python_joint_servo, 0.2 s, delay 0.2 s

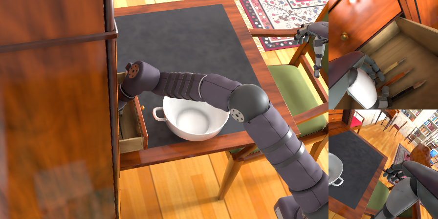R joints -51 17 -8 88 139 -64 -128, 480 94 402, 0 0 -100, 100 0 0, 114, tips 15 -24 137, 21 109 141, 4 109 141, -13 110 136, -28 111 118. L joints 19 41 -20 79 -57 42 97, 578 686 105, 0 2 -100, 1 -100 -2, 4, tips 16 -27 121, 16 -57 123, 7 -34 80, -9 -32 70, -22 -31 63. Torso joints 474. Camera -245 785 1336, 54 -20 -82, -24 -97 7
right.servo_j([-0.882, 0.303, -0.131, 1.539, 2.433, -1.108, -2.234])
right.gripper.move(0.114)
right.move_thumb(0.015, -0.024, 0.137)
right.move_index(0.021, 0.109, 0.141)
right.move_middle(0.004, 0.109, 0.141)
right.move_ring(-0.013, 0.110, 0.136)
right.move_little(-0.028, 0.111, 0.118)
left.servo_j([0.328, 0.712, -0.354, 1.382, -0.994, 0.739, 1.697])
left.gripper.move(0.004)
left.move_thumb(0.016, -0.027, 0.121)
left.move_index(0.016, -0.057, 0.123)
left.move_middle(0.007, -0.034, 0.080)
left.move_ring(-0.009, -0.032, 0.070)
left.move_little(-0.022, -0.031, 0.063)
torso.move(0.474)

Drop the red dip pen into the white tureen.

left.servo_j([0.327, 0.720, -0.362, 1.391, -1.001, 0.724, 1.713])
left.move_thumb(0.016, -0.026, 0.121)
left.move_index(0.016, -0.057, 0.122)
left.move_middle(0.007, -0.035, 0.080)
